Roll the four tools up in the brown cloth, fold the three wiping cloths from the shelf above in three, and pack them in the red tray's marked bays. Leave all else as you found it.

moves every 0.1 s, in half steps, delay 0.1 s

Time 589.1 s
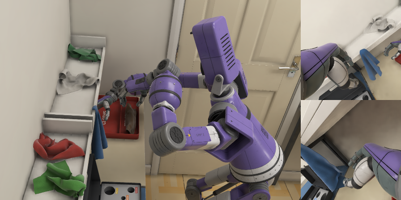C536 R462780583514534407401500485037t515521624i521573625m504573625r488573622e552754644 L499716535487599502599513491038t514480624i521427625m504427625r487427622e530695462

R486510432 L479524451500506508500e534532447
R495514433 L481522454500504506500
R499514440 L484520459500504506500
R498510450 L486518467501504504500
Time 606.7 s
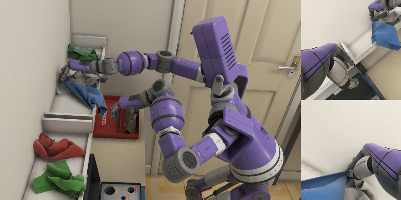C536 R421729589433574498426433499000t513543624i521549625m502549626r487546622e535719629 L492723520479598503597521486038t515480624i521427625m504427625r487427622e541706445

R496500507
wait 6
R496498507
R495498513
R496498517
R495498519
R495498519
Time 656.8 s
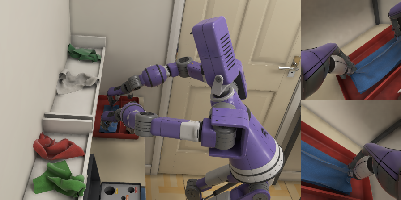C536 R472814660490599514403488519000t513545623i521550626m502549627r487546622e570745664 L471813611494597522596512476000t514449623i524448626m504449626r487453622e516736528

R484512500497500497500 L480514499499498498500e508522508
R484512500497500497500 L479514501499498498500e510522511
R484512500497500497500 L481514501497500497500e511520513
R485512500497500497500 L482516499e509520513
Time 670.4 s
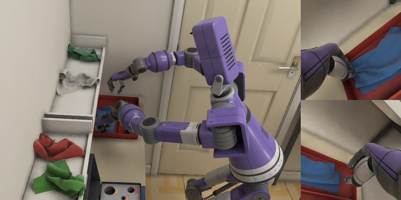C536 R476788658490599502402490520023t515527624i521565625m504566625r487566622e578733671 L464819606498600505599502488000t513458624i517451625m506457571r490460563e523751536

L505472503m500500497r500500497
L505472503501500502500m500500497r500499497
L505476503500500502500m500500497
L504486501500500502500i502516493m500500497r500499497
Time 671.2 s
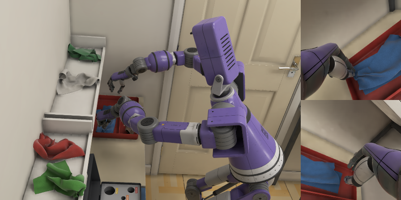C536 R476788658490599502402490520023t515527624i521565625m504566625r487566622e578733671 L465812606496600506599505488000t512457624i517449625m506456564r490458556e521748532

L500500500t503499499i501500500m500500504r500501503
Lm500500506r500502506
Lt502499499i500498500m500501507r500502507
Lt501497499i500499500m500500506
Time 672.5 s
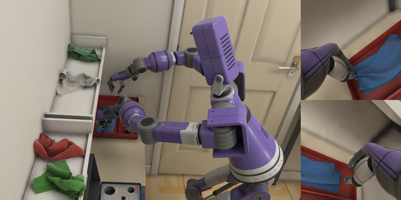C536 R476788658490599502402490520023t515527624i521565625m504566625r487566622e578733671 L465812606496600506599505488000t513461624i518451625m506456573r490459564e521748532

Lt501497499
hold
hold
Lt501496499
hold
Lr500500499
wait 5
Lt501497499i500497501
hold
Li500498500
Lt502495498i501502499m500500499r500500499
L504488501m500500497r500500498
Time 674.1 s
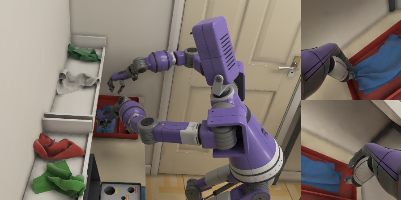C536 R476788658490599502402490520023t515527624i521565625m504566625r487566622e578733671 L465812607496600506599505488000t513460624i518449625m506456573r490459564e521748532

L510472501t501496499i500499500
L514458502t501496499i500499500
L515456500
L510470501i500498500
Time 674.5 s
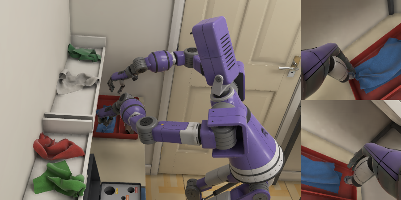C536 R476788658490599502402490520023t515527624i521565625m504566625r487566622e578733671 L468806607495600506599505488000t513461624i519451625m506456570r490459562e519746530

L504488499t501496499m500500501
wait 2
Lr500500501
Lt501497499i501496501
Lt501507501i500489502m500501508
Lt500522503i500468504m499496528r500500501
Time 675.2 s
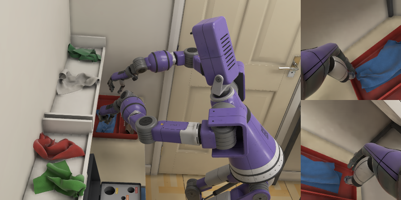C536 R476788658490599502402490520023t515527624i521565625m504566625r487566622e578733671 L468803607496600506599505488000t513461624i519451625m506456571r490459563e518745529

Lt499541501i504449500m499464550r500500502
Lt501545498i506450496m498439545r500500502
Lt502533495m501444525r500500502
Lt502517496
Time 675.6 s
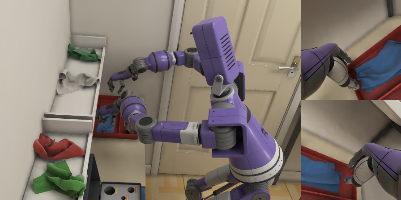C536 R476788658490599502402490520023t515527624i521565625m504566625r487566622e578733671 L468803607496600506599505488064t513497626i522407628m504427621r490459565e518745529

Li500495498m502489499
hold
hold
Li500497499
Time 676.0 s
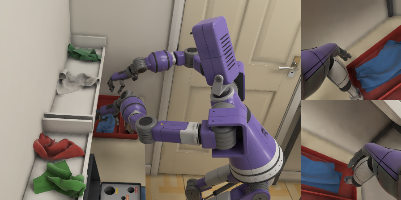C536 R476788658490599502402490520023t515527624i521565625m504566625r487566622e578733671 L469803607496600506599505488096t514513622i524397625m506394625r490459566e518745529

hold
Lt501499501i500498499
hold
hold
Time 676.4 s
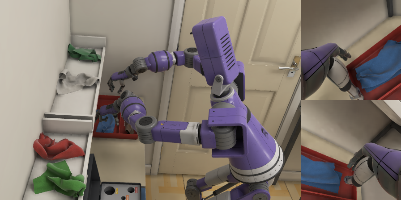C536 R476788658490599502402490520023t515527624i521565625m504566625r487566622e578733671 L469803607496600506599505488096t515513622i524396625m506394625r490459566e518745529

hold
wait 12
Lt500491501i500502499m500506500
L500502502t500485501i500508499m500511500
L498504501t499485501i500509500m500513500
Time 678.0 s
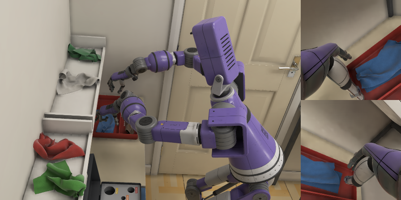C536 R476788658490599502402490520023t515527624i521565625m504566625r487566622e578733671 L469803607496600506599505488096t516511623i523398626m506395625r490459566e518745529

L498506501t499487500i500511500m500512500
L496506501500502500500t500487500i500513500m500512500
L495506503t500486500m500512500
L495506503500502500500t500487500i500511500m500512500
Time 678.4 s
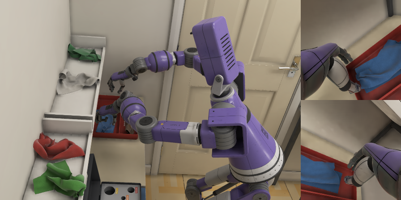C536 R476788658490599502402490520023t515527624i521565625m504566625r487566622e578733671 L468804607496600506599505488065t515492624i523413626m506411625r490459566e519745530

L495506503500502498500t500490500i500512500m500512500
L496506501t500492500i500512500m500512500
L496506501500502500500t500499500i500501500m500501500
L495508503500502500500t501492498i500503499m500503499r500500498
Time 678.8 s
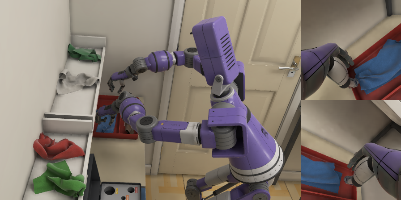C536 R476788658490599502402490520023t515527624i521565625m504566625r487566622e578733671 L467805607497600506599504486036t515478624i523428625m506426625r490459566e519745531

L495508503500502500500t500498500i500502500m500503500r500501500
L495506503500502500500t500497500m500503500
L496506501500502500500t500494499i500505499m500505499r500500498
L496506501500502500500t500501500i501500500m500500501r500500501
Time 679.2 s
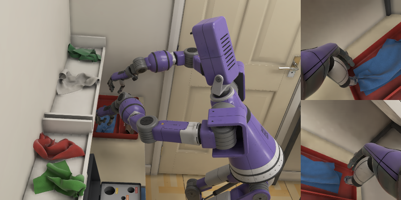C536 R476788658490599502402490520023t515527624i521565625m504566625r487566622e578733671 L466807608497600506599504485029t515475624i523430625m506430625r490460565e520746532

L496506501500502500500t500495499i500502499m500503499r500499500
L495506503500502500500t500504501i500498501m500500501r500500502
L495508503500502500500t500503501
L495506503500502500500m500499501
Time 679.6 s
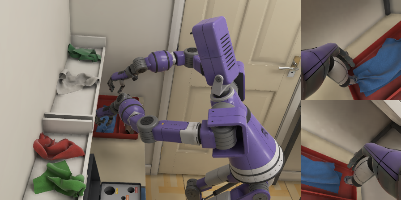C536 R476788658490599502402490520023t515527624i521565625m504566625r487566622e578733671 L465808608497600506599504483024t515471623i524432625m506432625r490460565e520747532

L496504501500502500500
L498502501
hold
L500502500
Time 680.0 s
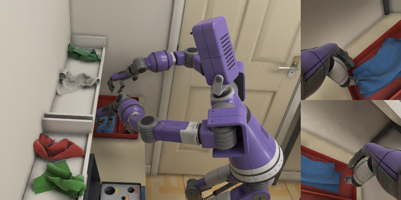C536 R476788658490599502402490520023t515527624i521565625m504566625r487566622e578733671 L464809609497600506598504482029t515475624i523431626m506431626r490460566e521747533

hold
hold
hold
L500512500
L500526500500502500500
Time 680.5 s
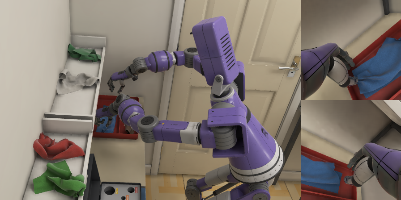C536 R476788658490599502402490520023t515527624i521565625m504566625r487566622e578733671 L464809609497600506598504482029t515475624i523431626m506431626r490460566e521747533

L500534500
L498534500
L500532500500500498500
L500530502
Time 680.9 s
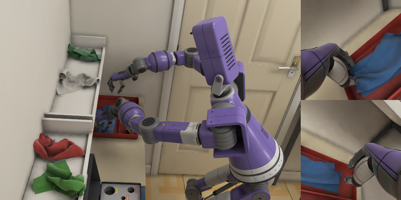C536 R476788658490599502402490520023t515527624i521565625m504566625r487566622e578733671 L464816608497600506598504481029t515475624i523431626m506431626r490460566e522750535

L500520502
hold
hold
hold
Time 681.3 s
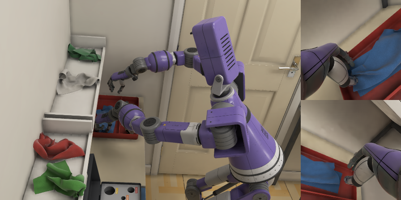C536 R476788658490599502402490520023t515527624i521565625m504566625r487566622e578733671 L464819609498600506598503481029t515475624i523431626m506431626r490460566e524752537

Lt500494500i500506500m500506500
hold
Li500506500m500506500
Lt500495500i500506500m500506500
Lt500496500i500506500m500506500
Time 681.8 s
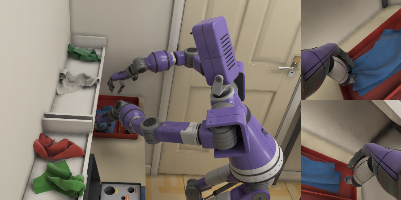C536 R476788658490599502402490520023t515527624i521565625m504566625r487566622e578733671 L464819609498600506598503481017t515469624i523437626m506437626r490460566e524752537

Lt500496500i500506500m500506500
Lt500495500i500506500m500506500
Lt500495500i500506500m500506500
Lt500495500i500507500m500506500
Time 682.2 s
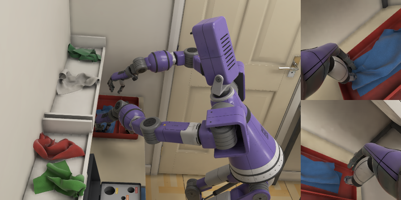C536 R476788658490599502402490520023t515527624i521565625m504566625r487566622e578733671 L464819609498600506598503481005t515464625i524444626m506445626r490460566e524752537

Lt500494500i500507499m500506500
Lt500494499i500507498m500506499
Lt500492499
Lt500491499
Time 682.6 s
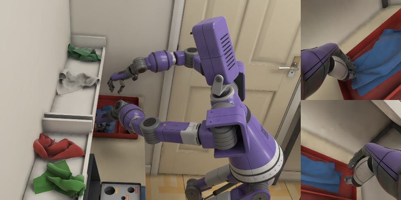C536 R476788658490599502402490520023t515527624i521565625m504566625r487566622e578733671 L464819609498600506598503481000t515462625i525450626m507451626r490460566e524752537

Lt501492498i498503499m499503499
Lt502486495i497507498m499506497r500500497
Lt502480492i496511496m499509495
Lt503480492r500500497
